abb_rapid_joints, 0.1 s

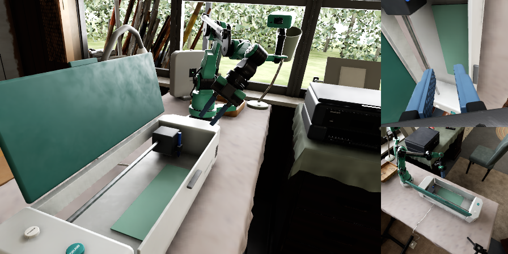R joints 11 20 100 -35 87 29, 348 -174 211, -5 -58 -81, 62 62 -48, 22. Camera 826 -457 425, -82 41 -40, 42 91 6
MoveAbsJ [11.1,19.8,100.4,-35.4,86.6,29.3], vmax, fine, tool0;
g_MoveTo 21.8;

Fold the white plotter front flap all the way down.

MoveAbsJ [8.7,22.6,108.7,-32.7,87.9,32.0], vmax, fine, tool0;
